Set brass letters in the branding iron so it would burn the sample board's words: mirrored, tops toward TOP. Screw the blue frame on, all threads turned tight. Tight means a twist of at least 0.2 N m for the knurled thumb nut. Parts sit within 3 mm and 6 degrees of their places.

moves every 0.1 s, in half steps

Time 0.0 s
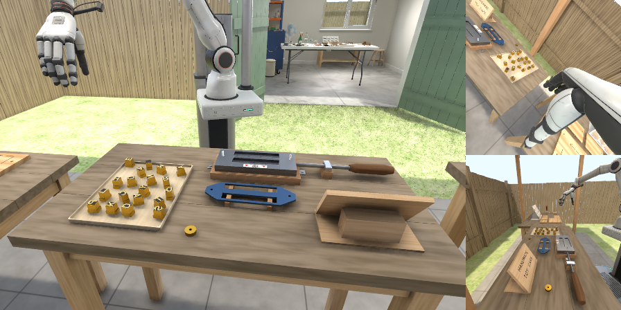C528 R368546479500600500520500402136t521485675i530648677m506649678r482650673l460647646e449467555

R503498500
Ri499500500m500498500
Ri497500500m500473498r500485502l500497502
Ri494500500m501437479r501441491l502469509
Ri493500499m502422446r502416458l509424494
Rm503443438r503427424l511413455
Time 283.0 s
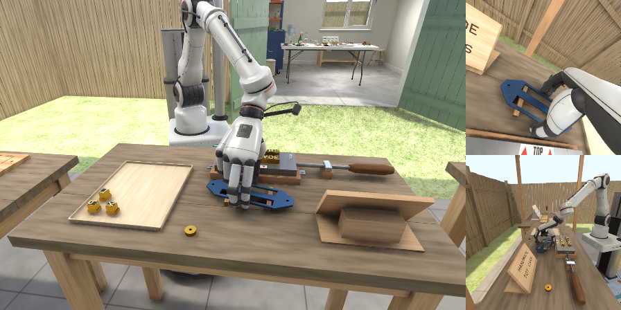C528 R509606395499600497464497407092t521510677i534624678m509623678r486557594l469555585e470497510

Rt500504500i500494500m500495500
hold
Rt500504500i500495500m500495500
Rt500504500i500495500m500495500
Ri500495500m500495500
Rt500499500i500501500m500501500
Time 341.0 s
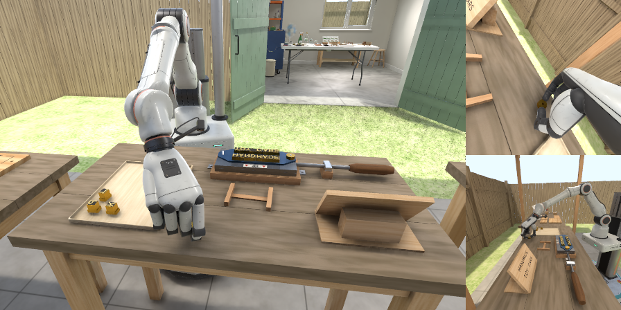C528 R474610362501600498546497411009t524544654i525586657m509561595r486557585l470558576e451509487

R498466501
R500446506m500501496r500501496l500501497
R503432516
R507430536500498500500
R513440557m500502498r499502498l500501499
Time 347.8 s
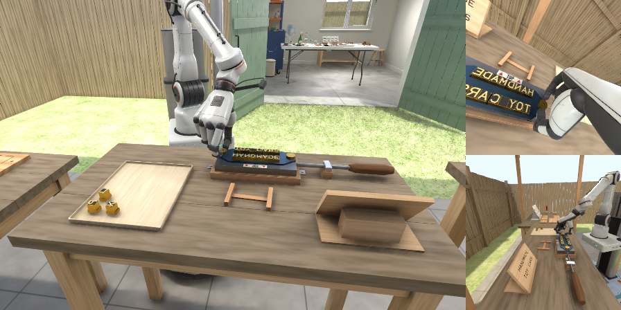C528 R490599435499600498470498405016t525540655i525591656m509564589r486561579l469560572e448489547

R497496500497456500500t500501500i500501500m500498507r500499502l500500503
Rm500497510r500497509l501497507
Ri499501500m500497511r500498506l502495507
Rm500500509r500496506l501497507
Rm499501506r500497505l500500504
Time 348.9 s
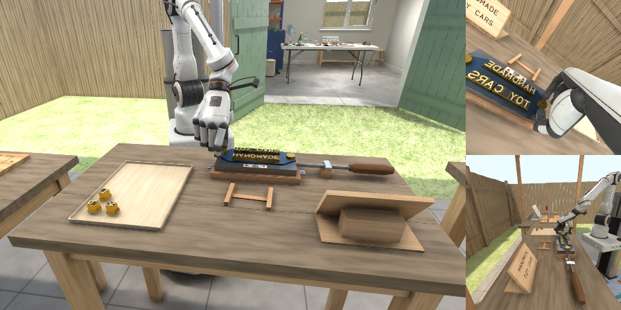C528 R490599435499600497482497402015t525541655i524593656m509562605r486557593l470555585e446489551

Rm500500501
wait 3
R506496510502498499500
R512494521
R498494520
R479498512
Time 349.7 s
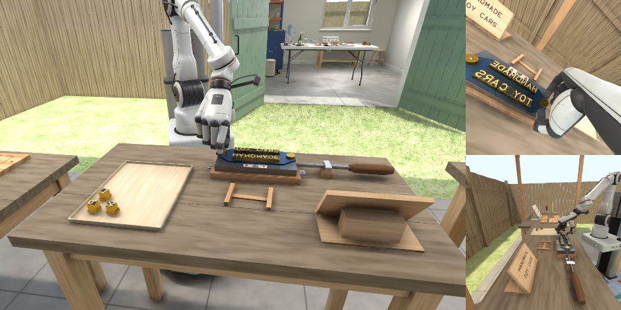C528 R491598437499600497483497401017t525541655i524597658m509562606r486557594l470555585e445489553

R469502513
R468504509i501495499
R475502479i501495499
R483500452i500498500
R503500461
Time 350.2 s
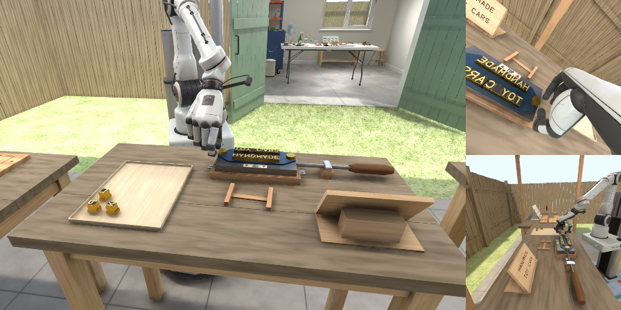C528 R485598434500600498483498401014t525541655i525591656m509562605r486557594l470555585e446489553

R522500486i500501500
R533498499i500501500
R536498496
R534500490t507504499
R529500494t506507499
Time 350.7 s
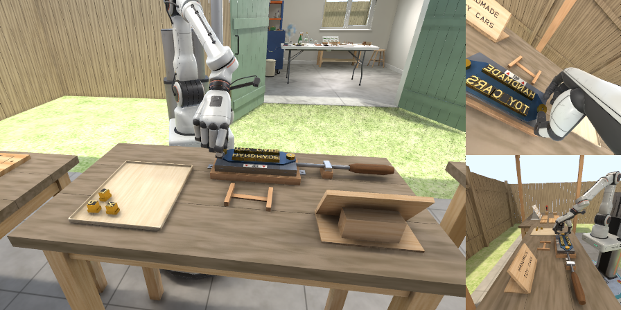C528 R492598432500600498484498401021t522535656i525592657m509562606r486557594l470555585e448489548

R520502517t505509498
R512500542t503507498
R494498536t499501500
R479498515t498498501
R468502506t497497501
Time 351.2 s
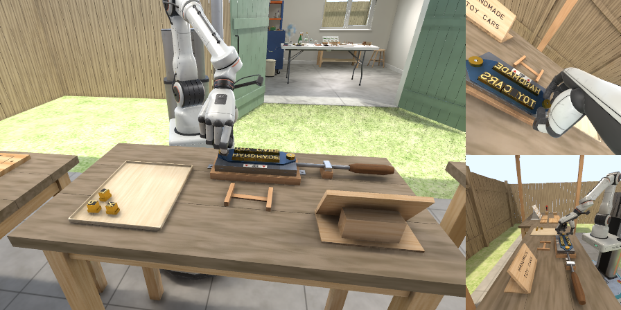C528 R494598437499600497484497401015t526543655i524596658m509562606r486557594l470555585e445489552

R464502510i500496498
R465502514i500495498
R466502510
R475502479i500495499
R486500452i500498500
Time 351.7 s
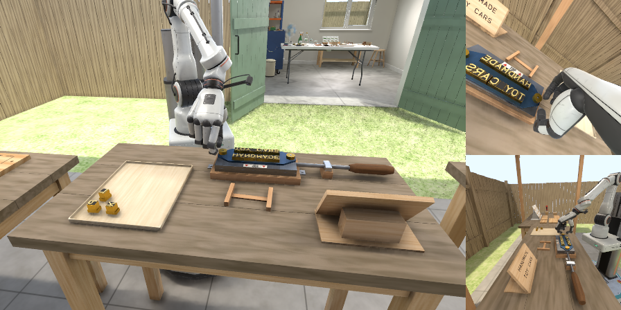C528 R485598437500600497483497401015t524540655i524592656m509561605r486557594l470555585e444490556

R506500461i500500501
R522498486
R530498498i500501500
R533498496t505502500
R532500491t506505499
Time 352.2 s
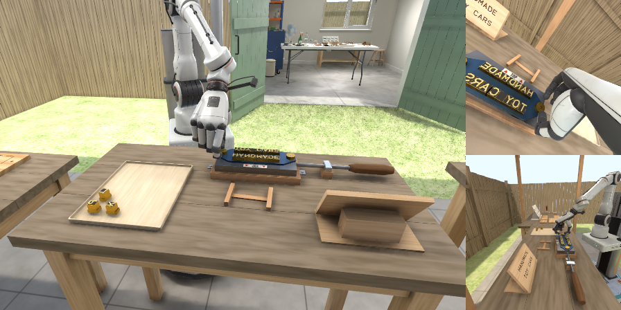C528 R490598432500600498483498401020t520536656i525593656m509562606r486557594l470555585e447489549

R529500494t507507498
R521502516t505509498
R513500541t503508498
R494498539t499501500
R479498518t498498500
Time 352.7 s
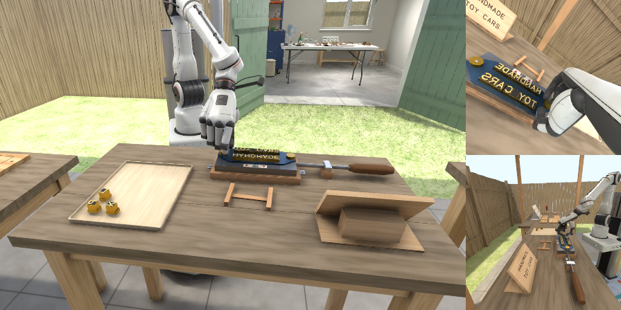C528 R495598437500600497483497401013t527544654i525595657m509562606r486557594l470555585e446489551

R468502506
R464502507i500495499
R463502512t499499501i500494499
R466502510i500494499
R475500482i500495498
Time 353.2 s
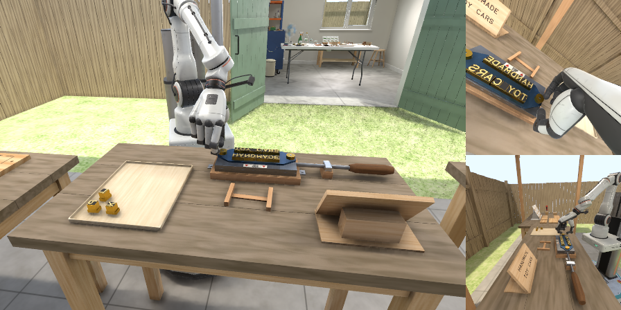C528 R487598439500600498483498401015t525541655i524592657m509562606r486557594l470555585e444490556

R484500453i500498499
R505500459i500501500
R522500486
R530498498
R533498496t505502499
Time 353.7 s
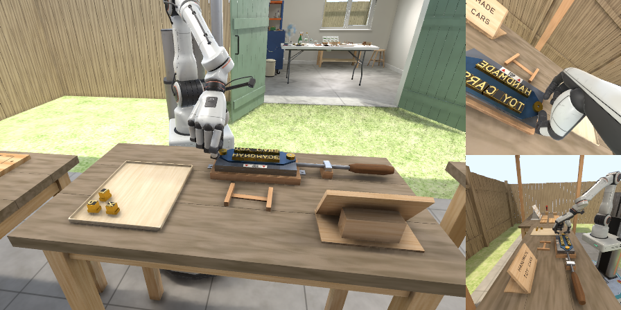C528 R488598432500600498483498401018t520537655i525592656m509562606r486557594l470555585e447489550

R534498490t506504499
R530500493t507507498
R523502518t505509498
R512500542t503508498
R492498538t499501500
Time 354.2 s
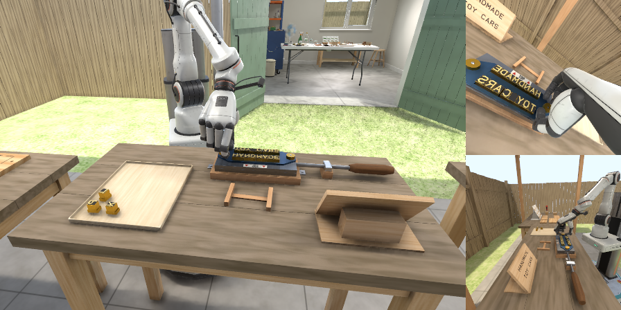C528 R495598436499600497483497401013t527543654i525592656m509562606r486557594l470555585e447489550

R479498518t498498501
R468502506
R465502508i500495498
R465502514t499499500i500494498
R466502510
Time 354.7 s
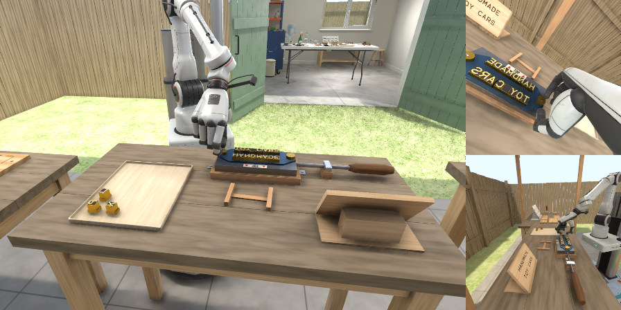C528 R488598438500600498483498401016t525541655i524595657m509562606r486557594l470555585e444490555

R475502479i500495499
R486500452i500498500
R506500461i500500501
R522498486i500501501
R530498498i500501500
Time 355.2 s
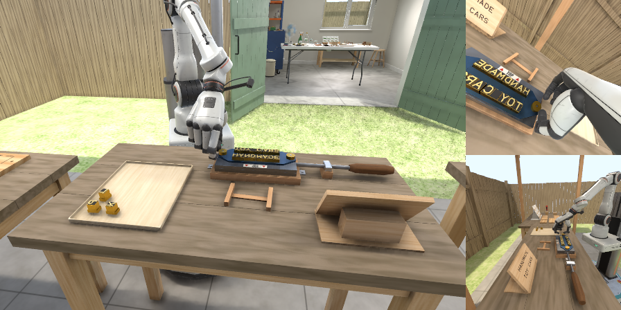C528 R487599432500600498483498401017t520539655i525592657m509561605r486557594l470555585e447489550

R533498496t505502500
R532498491t506505499
R530500493t506507499
R521502516t505509498
R512500542t503508498
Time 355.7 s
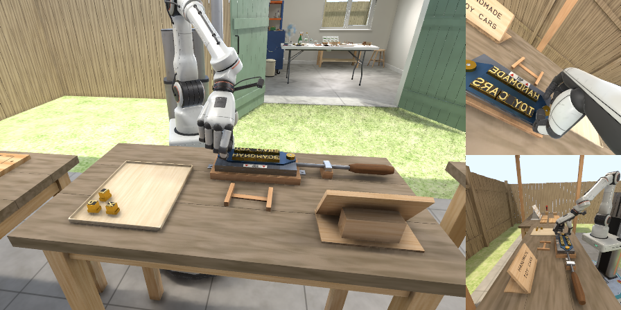C528 R495599433499600498483498401015t526541655i525593656m509562606r486557594l470555585e448489548

R492498538t500501500
R479498515t498498500
R468502506
R465502508t498498500i500495498
R465502514
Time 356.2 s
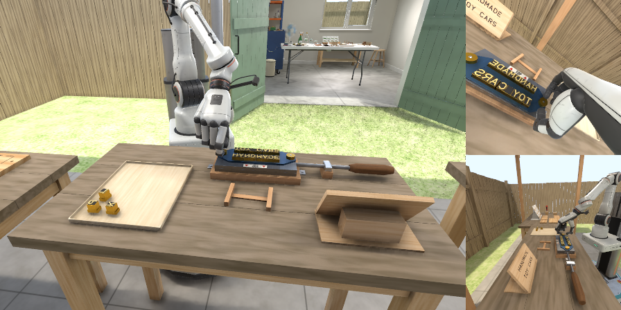C528 R490598437500600497484497401016t525541654i524596657m509562606r486557594l470555585e445489554

R466502510i500494499
R473502481
R481500453i500498500
R492500460i500501500
hold
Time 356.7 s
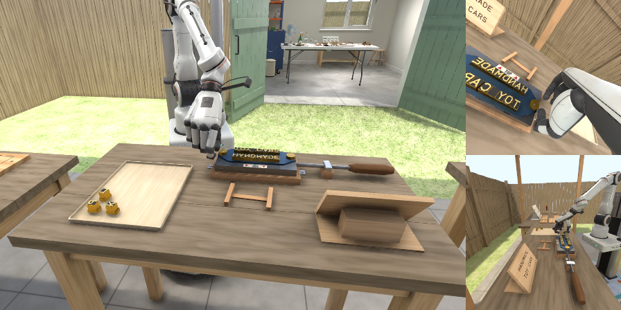C528 R485599432500600498483498401014t524541654i524591656m509561605r486557594l470555585e447489552

hold
hold
R511500501
R527500501
R533498499
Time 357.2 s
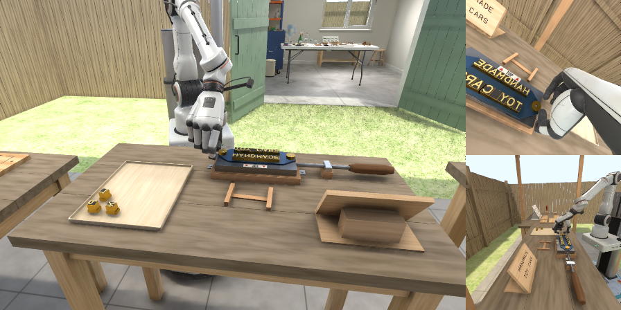C528 R487599432499600498483498401016t520540654i525592656m509562606r486557594l470555585e447489551

R535498495
R531500490t506504500
R528500493t507506499
R520502517t506509499
R513500541t504508498
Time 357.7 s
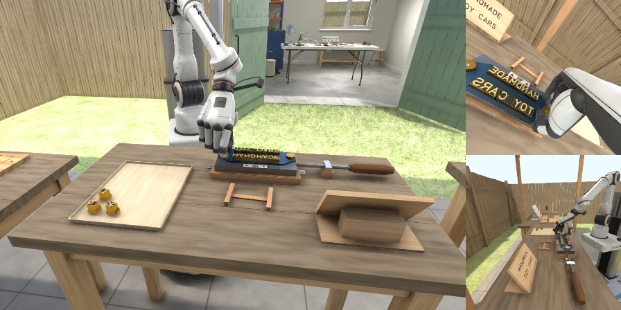C528 R495599433499600498483498401015t526541655i525592656m509562606r486557594l470555585e448489548

R494498536t499501500
R479498515t497498500
R467502507
R464502510i500496499
R463502512i500495499
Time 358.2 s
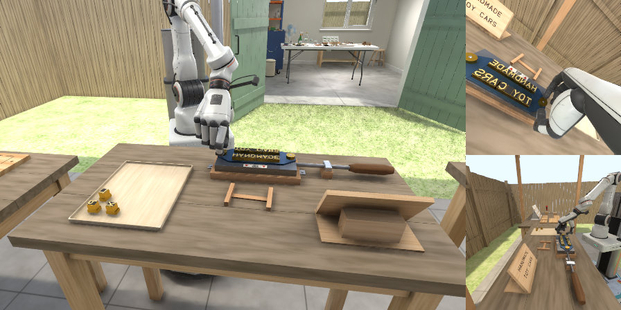C528 R490598437500600497484497401017t525541654i524596657m509562606r486557594l470555585e444489554

R466504510i500494499
R475502479i500495499
R486500452i500498499
R505500459i500501500
R522500486
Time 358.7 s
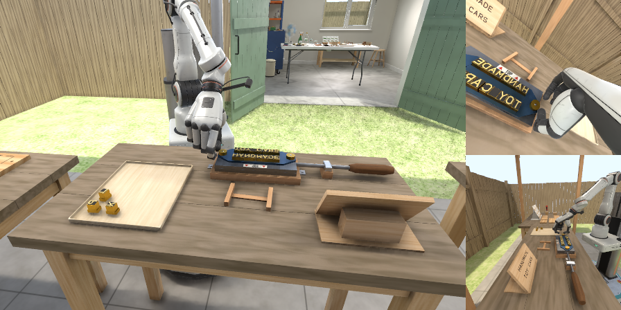C528 R486599432500600498483498401015t523540654i524591656m509561605r486557594l470555585e447489551

R530498498
R533498496t505502500
R534498490t506504500
R530500493t506506499
R521502516t505508499
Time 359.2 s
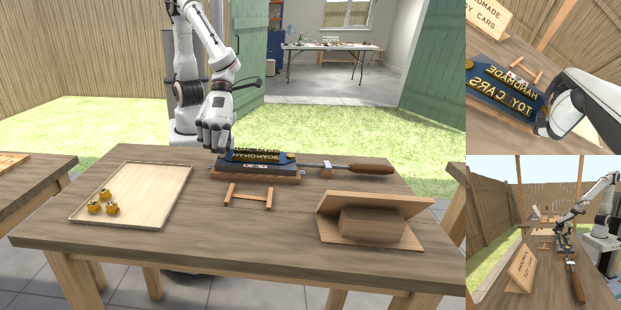C528 R494599432499600498483498401019t524537656i525592656m509562606r486557594l470555585e448489547

R512500542t503508498
R492498538t500501500
R477498516t498498500
R468502506
R465502508i500495498
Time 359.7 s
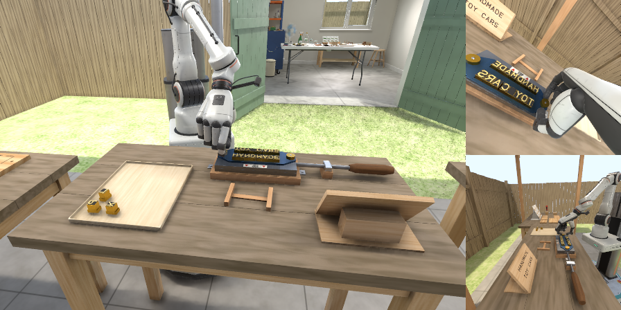C528 R492598437500600497484497401017t525541655i524596657m509562606r486557594l470555585e445489553

R465502514
R466502510i500494499
R475502479
R486500452i500498500
R505500459i500501500
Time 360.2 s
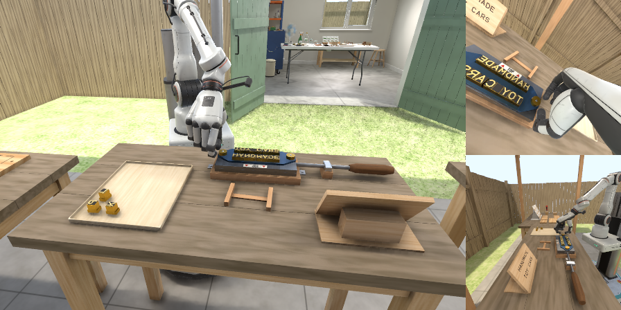C528 R485599434500600498483498401015t525541655i524591656m509561605r486557594l470555585e446489553

R521498485
R531498497
R533498496
R534500490t506505499
R530500493t506507499
